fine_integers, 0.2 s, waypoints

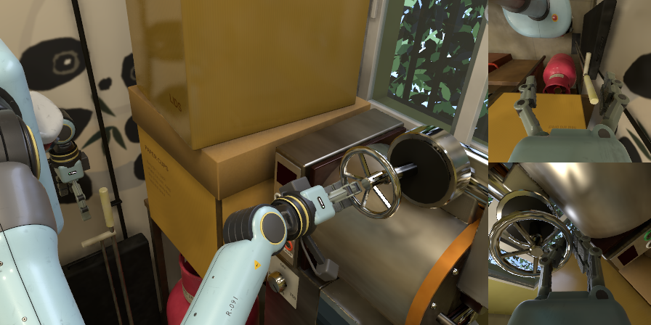R 515 -338 1174, 97 14 -21, -25 63 -74, 10. L 201 242 903, 0 0 -100, 0 100 0, 104. Camera 12 -738 1650, 48 67 -56, 81 -58 0
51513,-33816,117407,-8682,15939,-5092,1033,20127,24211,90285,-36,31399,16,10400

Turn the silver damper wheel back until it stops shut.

51376,-37791,115889,-14841,13991,-11668,610,20202,24271,90299,-5,31323,-20,10400
